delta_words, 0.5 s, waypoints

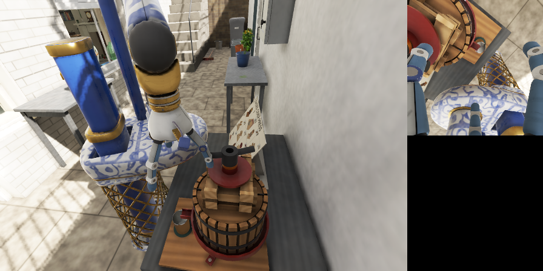R -84 302 317, 0 100 0, -100 0 9, 142, tips 0 -76 149, 71 41 146, -71 41 147. Base. Camera 701, -4 58 81, 100 8 0

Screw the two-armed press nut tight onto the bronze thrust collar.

R right 2 up 19 near 27 ccw 1 close 1t500494498i500500500m500500500 B500500500
